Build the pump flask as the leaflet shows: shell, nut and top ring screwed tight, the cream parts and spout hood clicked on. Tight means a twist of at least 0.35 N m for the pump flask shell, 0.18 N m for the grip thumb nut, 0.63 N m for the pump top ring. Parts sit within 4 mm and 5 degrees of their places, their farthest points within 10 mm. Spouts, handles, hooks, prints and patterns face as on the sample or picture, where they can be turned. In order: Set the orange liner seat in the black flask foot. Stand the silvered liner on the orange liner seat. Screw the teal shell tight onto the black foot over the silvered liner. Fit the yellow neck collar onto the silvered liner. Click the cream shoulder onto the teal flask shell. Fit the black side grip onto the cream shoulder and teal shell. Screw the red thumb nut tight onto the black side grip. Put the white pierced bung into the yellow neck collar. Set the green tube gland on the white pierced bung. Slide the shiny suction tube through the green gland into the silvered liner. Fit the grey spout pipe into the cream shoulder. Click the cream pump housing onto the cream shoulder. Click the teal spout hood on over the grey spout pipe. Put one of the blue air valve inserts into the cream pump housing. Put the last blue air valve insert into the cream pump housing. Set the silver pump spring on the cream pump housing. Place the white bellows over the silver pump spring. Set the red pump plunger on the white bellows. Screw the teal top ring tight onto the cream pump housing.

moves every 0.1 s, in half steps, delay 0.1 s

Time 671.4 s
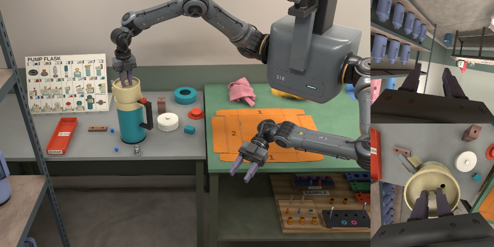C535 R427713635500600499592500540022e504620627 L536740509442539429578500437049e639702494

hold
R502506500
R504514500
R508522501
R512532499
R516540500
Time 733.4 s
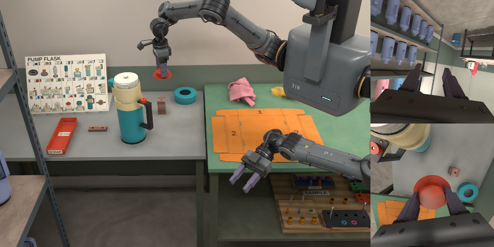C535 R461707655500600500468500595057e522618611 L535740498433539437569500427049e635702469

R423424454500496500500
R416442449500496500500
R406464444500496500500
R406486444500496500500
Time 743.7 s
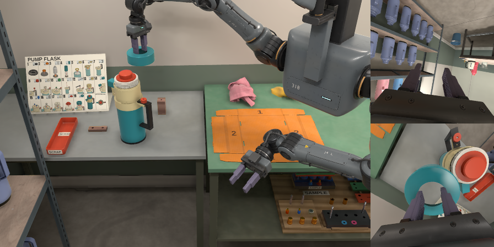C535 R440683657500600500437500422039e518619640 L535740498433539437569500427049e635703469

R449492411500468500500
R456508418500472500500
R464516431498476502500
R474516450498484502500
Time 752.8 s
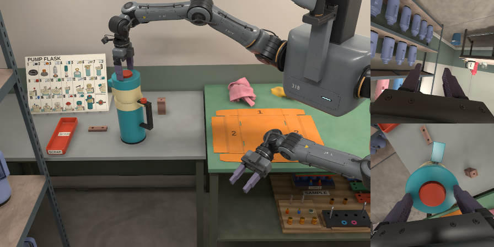C535 R427700635500600500511500599094e508633632 L535740498433539437569500427049e635703469

R500500500500388500500e493510505
R500500500500388500500e498504502
R500500500500390500500e500500500
R500500500500390500500e500500500
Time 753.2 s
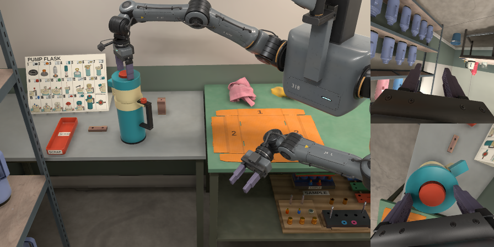C535 R427700635500600500432500573094e507634632 L535740497433539437569500427049e635702469

R500500498500388500500e502496500
R500500498500388500500e502498500
R500500500500388500500e500500502
R500500502500388500500e500500500
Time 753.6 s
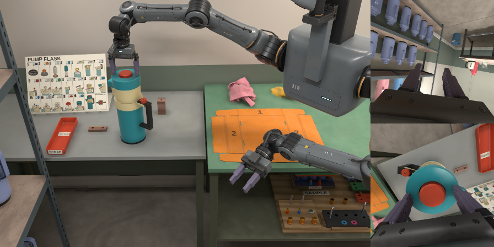C535 R427700635500600500400500496094e507634632 L535740498433539437569500427049e635703469

R500500500500388500500e500500500
R500500500500388500500e500500500
R500500500500388500500e500502502
R500500500500390500500e500502500
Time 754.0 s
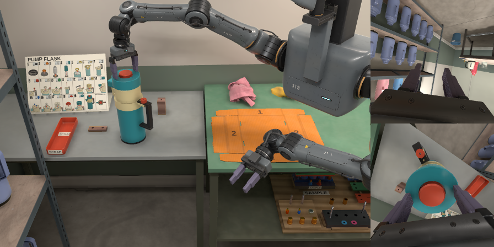C535 R427700635500600500439500421094e507634632 L535740497433539437569500427049e635703469

R500500500500394500500e500500500
R500500500500412500500e500498500
R500502500500436500500e500500500
R500500500500468500500
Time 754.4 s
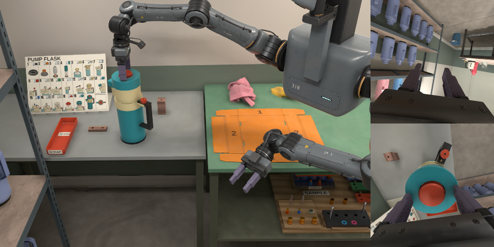C535 R427700635500600500507500400094e507634633 L535740497433539437569500427049e635702469

R500500500500490500500
hold
hold
R502508500500520500500
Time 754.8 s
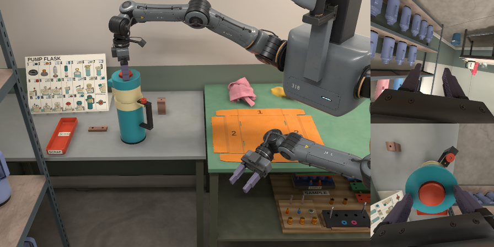C535 R427700635500600499517499401094e507634633 L535740498433539437569500427049e635702469

R502514502500544500500
R500508500500574500500
R502508500500602500500
R502508500500614500500
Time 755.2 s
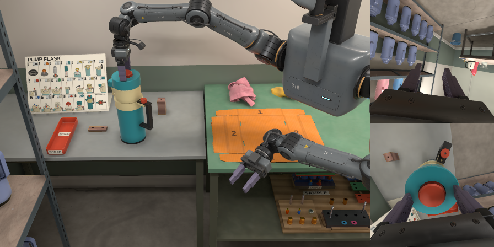C535 R427701635500600500474500403094e509630630 L534740498433539437569500427049e635702469

R502508500498616500500
R502508500498616500500
R502508500500614500500
R502508500500614500500
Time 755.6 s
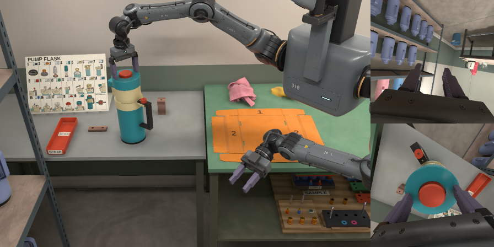C535 R427701635500600500409500459094e512626631 L534740498433539437569500427049e635702469

R502508500500616500500
R502508500500616500500
R502508500500616502500
R502508500500616500500
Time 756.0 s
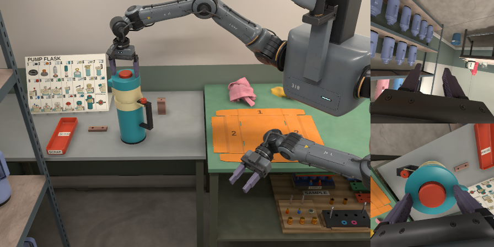C535 R427701635500600500410500544094e514623632 L535740498433539437569500427049e635702469

R502508500500614500500
R502508498500616500500
R500508500500616500500e498502500
R500508500500616500500e497504496
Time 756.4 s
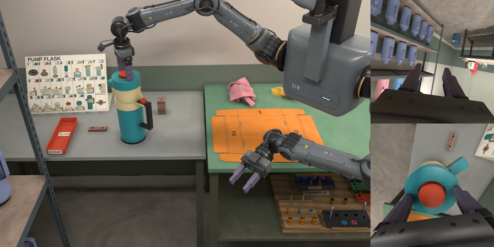C535 R427701635500600500477500597094e515622633 L535740498433539437569500427049e635702469

R502508500500616500500e498502498
R502508500500614500500e500502500
R502508500500614500500e500502500
R500508500500616500500e498502500
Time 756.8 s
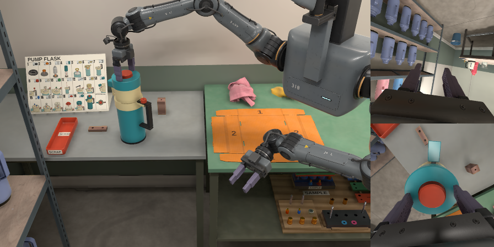C535 R427702635500600500561500580094e515622633 L535740498433539437569500427049e635703469

R500508500500616500500e498502502
R502508500500616500500e498502502
R502508500500616500500e498502500
R502508500500614500500e498502500
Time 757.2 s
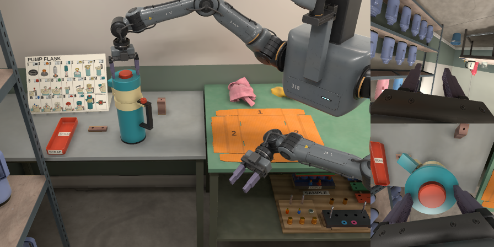C535 R427702635500600500600500503094e515622633 L534740498433539437569500427049e635703469

R502510502500614500500e498502502
R502510502500616500500e499500506
R502508500500612500500e499500508
R500502500500590500500e500500504
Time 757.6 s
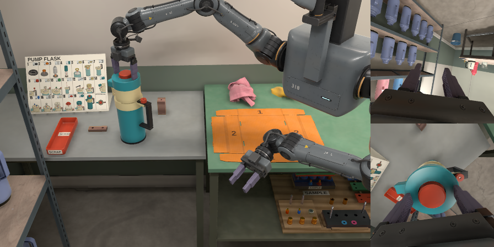C535 R427702635500600500567500425094e515622634 L535740497433539437569500427049e635703469

R500494500500558500500
R500492500500492500500
R498496500500428500500
R498500500500396500500
